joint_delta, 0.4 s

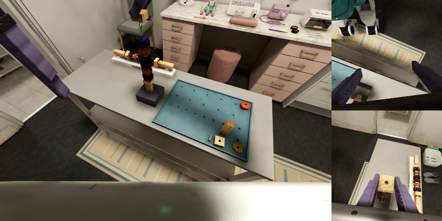R joints 112 14 -89 63 -61 65 -19, 585 81 1130, 23 63 -74, 94 -35 0, 37. L joints 145 63 -106 122 128 -106 66, 300 270 1084, 0 0 -100, -11 99 0, 128. Torso joints 299. Camera 142 0 1257, 57 0 -82, 0 -100 0

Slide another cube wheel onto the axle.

R492500497505495491501463
